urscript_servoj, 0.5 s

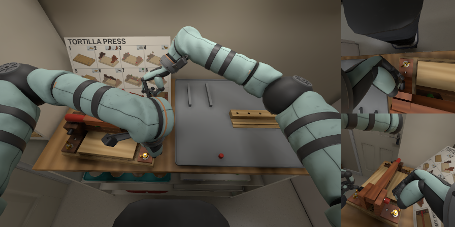R joints 86 28 -59 72 143 -87 12, 460 73 171, -53 9 -85, 17 99 0, 0, tips 19 38 68, 14 41 105, 5 36 63. L joints 90 39 -73 134 121 -120 17, 331 84 116, 57 47 -68, 45 51 73, 0, tips 17 -37 68, 15 -41 105, 5 -37 62. Torso joints 237. Base. Camera 144 1 505, 61 1 -79, 1 -100 0
servoj([1.4953, 0.4833, -1.0231, 1.2532, 2.5026, -1.5146, 0.2039]) # right
rq_move(255) # right
set_thumb([0.019, 0.038, 0.068]) # right
set_index([0.014, 0.041, 0.105]) # right
set_middle([0.005, 0.036, 0.063]) # right
servoj([1.5637, 0.6881, -1.2666, 2.3347, 2.1101, -2.0946, 0.2968]) # left
rq_move(255) # left
set_thumb([0.017, -0.037, 0.068]) # left
set_index([0.015, -0.041, 0.105]) # left
set_middle([0.005, -0.037, 0.062]) # left
set_torso([0.237])
set_base([0.000, 0.000, 0.0000])

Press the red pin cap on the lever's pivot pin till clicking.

servoj([1.3858, 0.5056, -1.0268, 1.3262, 2.3046, -1.3535, 0.1422]) # right
set_thumb([0.018, 0.038, 0.067]) # right
servoj([1.5637, 0.6888, -1.2665, 2.3358, 2.1102, -2.0945, 0.2971]) # left
set_index([0.015, -0.040, 0.105]) # left
set_base([0.000, 0.000, -0.0003])
